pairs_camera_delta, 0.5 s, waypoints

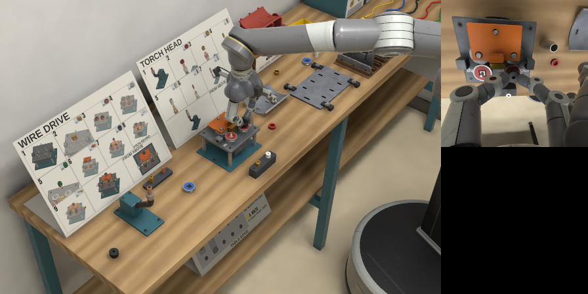R 70 -90 1922, 6 68 73, 65 -58 49, 11, tips 0 -21 175, 30 110 168, 0 14 176, -30 110 168. Base. Camera 2221, 0 -74 -68

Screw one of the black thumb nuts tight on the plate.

position x=+2 y=+7 z=+8 rotation rx=-2.8 ry=-25.9 rz=-22.5 grip=+1 thumb thumb_x=+0 thumb_y=-1 thumb_z=+0 index index_x=+0 index_y=+0 index_z=+0 middle middle_x=+0 middle_y=+1 middle_z=+0 ring ring_x=+0 ring_y=+0 ring_z=+1 | base forward=+0 left=+0 turn_left=+0.0
